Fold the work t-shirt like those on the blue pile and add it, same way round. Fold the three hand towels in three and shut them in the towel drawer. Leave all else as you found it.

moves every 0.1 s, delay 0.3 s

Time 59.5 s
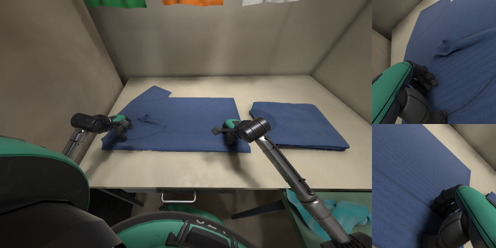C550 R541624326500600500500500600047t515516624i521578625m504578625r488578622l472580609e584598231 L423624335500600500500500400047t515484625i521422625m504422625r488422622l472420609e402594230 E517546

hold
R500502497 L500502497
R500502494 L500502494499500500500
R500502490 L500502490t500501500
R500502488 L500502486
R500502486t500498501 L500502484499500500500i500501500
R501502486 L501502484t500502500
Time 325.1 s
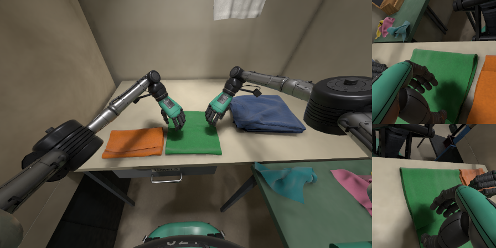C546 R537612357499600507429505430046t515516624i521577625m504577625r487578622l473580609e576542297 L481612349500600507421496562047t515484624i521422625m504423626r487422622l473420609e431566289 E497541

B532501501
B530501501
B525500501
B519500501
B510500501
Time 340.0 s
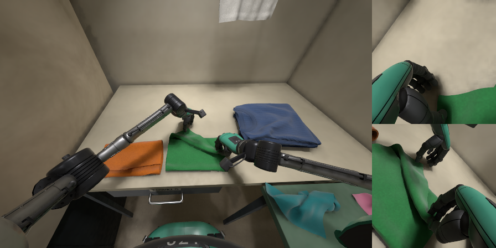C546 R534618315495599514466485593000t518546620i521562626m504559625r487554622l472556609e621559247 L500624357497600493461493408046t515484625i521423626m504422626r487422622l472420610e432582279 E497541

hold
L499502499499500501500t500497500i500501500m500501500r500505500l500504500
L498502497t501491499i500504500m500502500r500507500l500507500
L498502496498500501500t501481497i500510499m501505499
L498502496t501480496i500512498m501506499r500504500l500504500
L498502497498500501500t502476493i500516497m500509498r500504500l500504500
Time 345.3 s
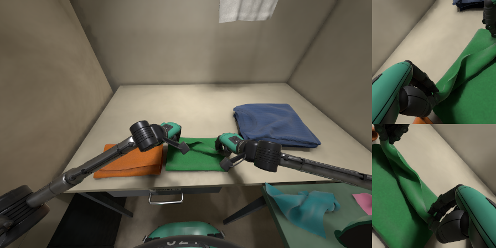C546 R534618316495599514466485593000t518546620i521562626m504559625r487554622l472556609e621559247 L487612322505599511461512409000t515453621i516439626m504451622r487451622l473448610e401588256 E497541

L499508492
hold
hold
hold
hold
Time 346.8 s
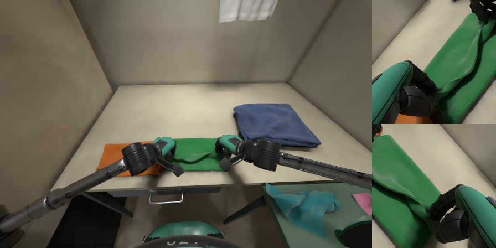C546 R535620313497600508466491594000t518546620i521562626m504559625r487554622l472556609e620560248 L482620311503600508464509407000t516453621i518439626m504451622r487451622l473448610e396588247 E497541

R501500496t497486503i500501499m500504500r500508500l501507500 L499500496t498517503i500497499m500490502r500492500l500495499
R501500496t497487503i500500499m500502500r500506500l500506500 L499500496t499506501i500499500m500496501r500497500l500496500
R501500497t498484502i500506500m500507500r500508500l500508500 L499500497t500507500i500494500m500493500r500493500l500493500
R501500497t499494501i500503500m500502500r500503500l500504500 L498500497t500500499i500498500m500499500r500498500l500496500
R501500497t500493500i500507500m500506500r500507500l500507500 L499500496t500505500i500493500m500494500r500494500l500492500
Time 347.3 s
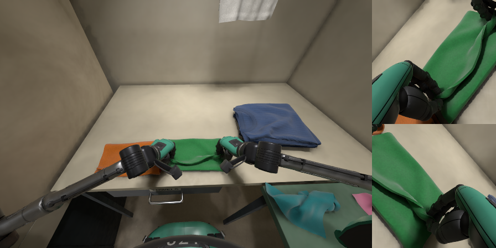C546 R535620312497600508466492594005t517540622i521560625m504560625r487559622l473561609e621559247 L481620309503600508464509407010t515466624i521441626m504441625r487441622l473441609e394587245 E497541

R501500496t500498500i500503500m500502500r500503500l500503500 L499500496t500501500i500498500m500498500r500499500l500497500
R501500496t500494500i500507500m500507500r500507500l500507500 L499500496t500506500i500493500m500493500r500493500l500493500
R501500496t500498500i500502500m500503500r500502500l500502500 L498500497t500501500i500499500m500498500r500498500l500499500
R501500497t500493500i500506500m500507500r500506500l500506500 L498500497t500506500i500494500m500494500r500494500l500494500
R501500497 L499500497t500507500i500494500m500494500r500494500l500494500
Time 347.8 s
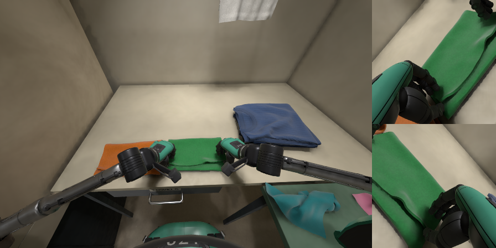C546 R536620310497600508466492594027t515526624i521568625m504567625r487568622l473570609e622558246 L481620307503600508464509407024t515473624i521434626m504434625r487433622l473431609e394587244 E497541

R501500498r500504500l500504500
L500500499
hold
hold
R500497502499500499500 L503497503499498501500
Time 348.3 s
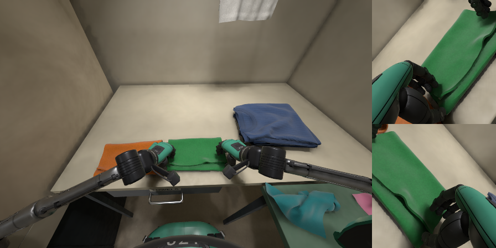C546 R536620308497600508466492594041t514519624i521574625m504575625r487575622l473577609e622556245 L480620306503600508464508407040t514480624i521426626m504426625r487425622l473423609e393587243 E497541

R499494505498500499500 L506495506498496501500
R497493511497500499500 L509494512497494501500
R497495516497500499500 L509495517497492501500
R497498520497500499500 L507497521497493501500
R498502522 L503502522498495501500
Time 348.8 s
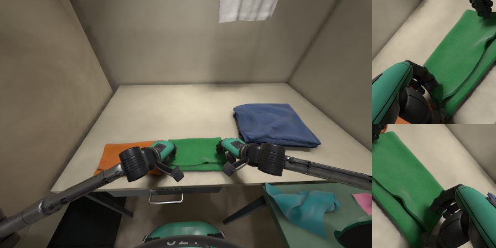C546 R536619310498600506466494594042t514518624i521575625m504575625r487576622l473578609e622557246 L482619307502600506467506406042t514482624i521425626m504425625r487424622l473423609e395588245 E497541

R499508519498500500500 L500508519498498500500
R500513515 L499513515
R500513509 L499513509500500500500
R499511504 L500511504
R500507502 L500507503t501500500
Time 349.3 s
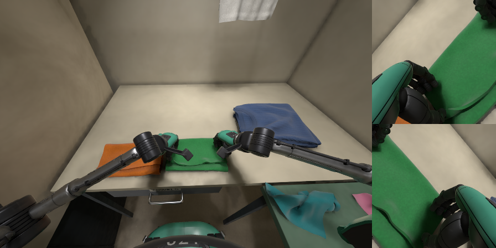C546 R535621319499600501466499594042t514518624i521575625m504575625r487576622l473578609e618562252 L484621317501600501475501403042t514482624i521425626m504425625r487424622l473423609e403591252 E497541

R500503505t501500500 L499504505
R500502511 L499502511
R500502516t501501500 L499502516e502497508
R499501519i500501501 L499503519t500499500
R499501520 L498502520i501499500m500498500
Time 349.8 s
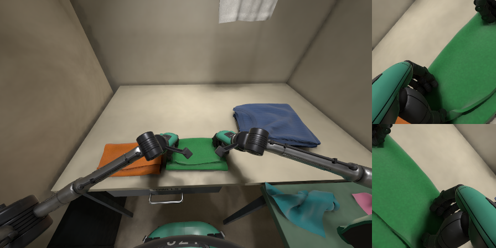C546 R535624323499600501466499594041t515518624i521574625m504574625r487576622l473578609e616565254 L484624320500600501475501403042t515482624i521425625m504426625r487424622l473423609e404592253 E497541

R500501520m500502501 L498502520500500500500
R500501518i500501500 L498502518t500498500
R500502514i500502500 L499502514
R500501510 L500502509t499498500i500499500
R500495506t500501501 L499496506
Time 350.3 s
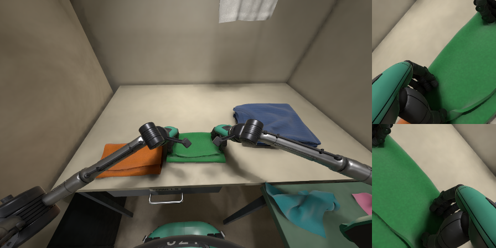C546 R534624332499600501465499594041t515518624i521575626m504575625r487576622l473578609e613568258 L483624329500600501475501403042t516482624i521425625m504425625r487424622l473423609e406591258 E497541

R500489503 L499490504
R500480504 L499481504
R500475506t500500499i500499500e501490507 L500475505m500501500
R500481504m500499500 L500481504t500501500i499500500
R500492501 L500492502
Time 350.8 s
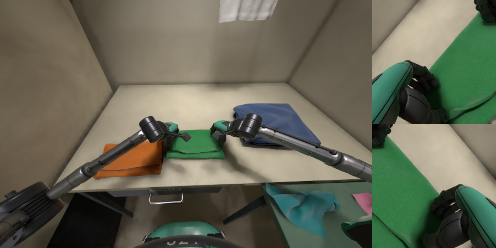C546 R534621335499600501466499594042t515519625i521576626m504576626r487576622l473578609e612568260 L483621333500600501475501403041t515481624i522424625m504424625r487424622l473423609e408590260 E497541

hold
hold
hold
R501493505502497501500 L499494504502504499500
R502486510504492502500 L499488509504508498500
R503478515506488504500 L498480515507512497500
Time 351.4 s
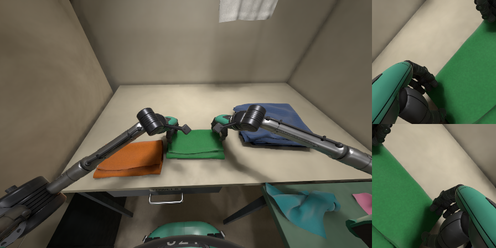C546 R534615336499600501466499594041t515519624i521575626m504575626r487576622l473578609e612565261 L483615334500600501475501403042t515481624i521424625m504425625r487424622l473423609e408588262 E497541

R503474518507485505500 L497477518508515496500
R505472519508483506500 L497476519509517495500
R505473519508482506500t500499501i500501500m500501500r500501500l500501500 L497476519509517494500t500501500m500499500r500499500l500499500
R505475518508483506500 L498478517509517494500
R504476517509483505500t500498500m500502499r500502500l500502500 L497479516509517495500t500502500i500499500m500498500r500498500l500498500
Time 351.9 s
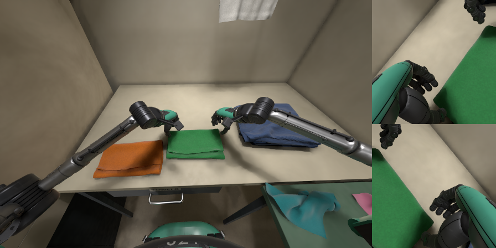C546 R535607342494599508452490587041t515519624i521575626m504575626r487576622l473578609e614562261 L482608340505599509460510409042t515481624i521424625m504425625r487424622l473423609e405585263 E497541

R504480514509483503500i500501500 L498482514509517498500
R503482512509484500500t500498500i500502500 L498484512509517501500t500502500i500498500m500498500r500498500l499498500
R502484511509485495500m500501500r500501500l500501500 L500485510509516505500
R502486510509485492500t500498500i500502500m500502501r500502500l500502500 L501486510509516508500t500502500i500498500l500498500
R502487509509485491500 L502487509509515510500m500499500r500499500
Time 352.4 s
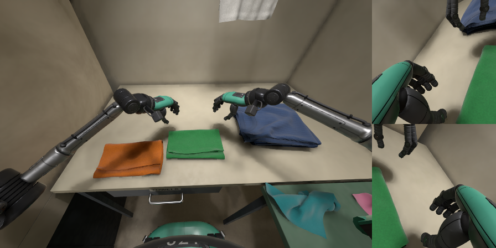C546 R537595351481596519429473566044t515517624i521576626m504577625r487577622l473579609e615558261 L482597349517596521436527428044t515483624i521424625m504423625r487423622l473421609e400579264 E497541

R502488508509486491500t500498500i500502500m500502500r500502500 L502489508509515510500t501502500i500498500m500498500r500498500
R502489507509486491500t500499500 L501490507509515509500l500499500
R502490506509486491500t500498500m500501500r500501500l500502500 L501490506509515509500t500502500i500498500r500498500l500499500
R502490506509486491500t500499500m500501500r500501500 L502490506509515510500m500499500
R502490506509487491500t500498500i500501500m500501500r500502500 L502491506509515510500t500502500m500499500l500498500
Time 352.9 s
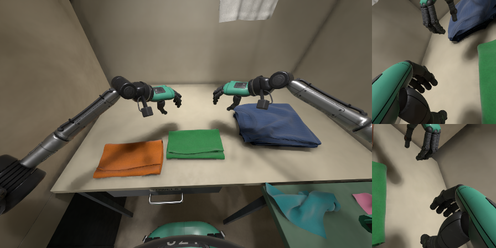C546 R538587357486594530412474540049t515515624i521579626m504579626r487579622l473581609e612558265 L482590354511594532416526453049t515485624i521421625m504421625r487421622l473418609e401573270 E497541

R502491505509487491500t500499500m500501500 L503491505509515509500t500501500m500499500r500499500l500499500
R502492505509486491500t500498500i500502500m500502500r500502500l500501500 L502491505509515509500t500502500i500498500m500498500r500498500l500498500
R501492505509486491500 L502491505509515509500t500501500l500499500
R502492506509486491500t500498500i500502500m500502500l500502500 L502492506509515510500t500502500m500498500l500499500
R502492506510486490500r500501500e496494507 L503492506509515510500t500501500
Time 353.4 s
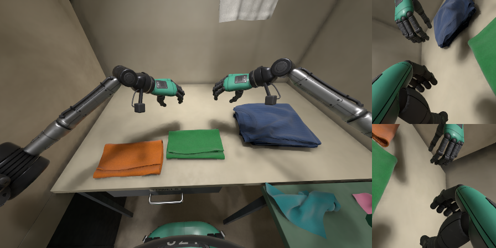C546 R539582361492590542402485514053t515513624i521580626m504581625r487582622l473583609e610557269 L483585358506589544403516482053t515487624i521420625m504419625r487419622l473416609e403569275 E497541

R503492506510486490500i500502500m500501500r500502500l500502500 L503491506509515510500t500502500i500498500m500499500r500498500l500499500
R503491506509486491500t500499500m500501500 L503490506509516509500m500499500
R503491506509486491500t500498500i500502500m500502500 L503491506509516509500t500502500m500498500l500498500
R503490507509486491500 L502491507508515510500
R503490507509487491500m500501500 L503490508509514510500
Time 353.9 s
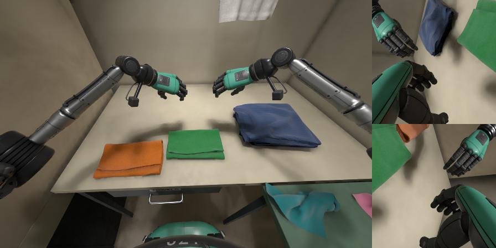C546 R540578364494583556401502487057t515511624i521583626m504583625r487583622l473586609e607556273 L484581362505582557401499510057t515489624i521417625m504417625r487417622l473415609e406565279 E497541

R503489508509487491500 L503489508510514509500
R503489509510489491500 L503488508511513509500
R503487509513492491500 L503487509513510509500
R503487509515496490500 L504488510515508508500
R503487509517497490500 L506487510518507507500
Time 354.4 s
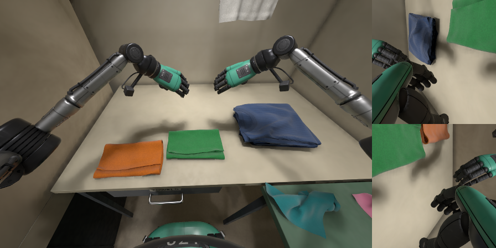C546 R542573368491574567409521465060t515509624i521584626m504585625r487584622l473587609e604554277 L486576366509573567409479535060t515491624i521416625m504415625r487416622l473413609e410560284 E497541

R503487510517497491500 L506486511519506507500e498494501
R503486511517497491500 L506486512518506507500
R502485512517498491500 L506486513517506507500
R503486513517498491500 L507486514518506507500
R504486513517498491500 L507485514518506507500
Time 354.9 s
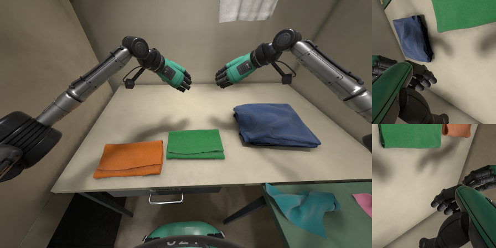C546 R544566374495555583418545465061t515509624i521585626m504585625r487584622l473587609e605552277 L488569372511554584419456539060t515491624i521416625m504415625r487416622l473413609e412556285 E497541

R504485513517497491500 L507485514518506507500
R504485514517497491500e503496498 L506485514518506507500
R504485515517497491500 L506486514518507507500
R504485515517498491500 L506486515518506507500
R504486516517499491500 L506486515518505507500
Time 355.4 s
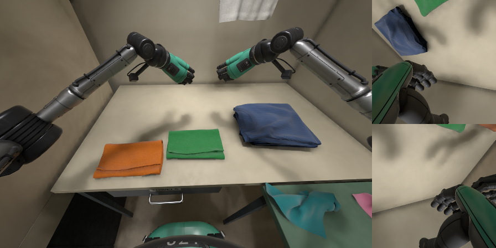C546 R545558382498528596428566479061t515509624i521585626m504585625r487584622l473587609e606551276 L492560380516527595430435530060t515491624i521416625m504415625r487416622l473413609e413554287 E497541

R505487517517500490500 L506486514518504507500
R505487517517502490500 L505486514518501506500
R504486517516504490500 L505486514519499505500
R504486519516505490500 L505487514519498505500
R505486520517505490500 L506487514519497505500
